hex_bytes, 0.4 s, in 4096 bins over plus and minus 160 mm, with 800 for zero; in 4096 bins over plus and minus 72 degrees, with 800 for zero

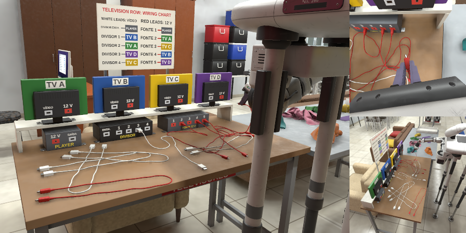R 374 295 1512, -37 86 34, 67 0 75, 12. Base. Camera 467, 1 25 97, 100 -3 0

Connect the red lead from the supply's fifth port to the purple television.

B7A92A9E5741803951FFF800800800
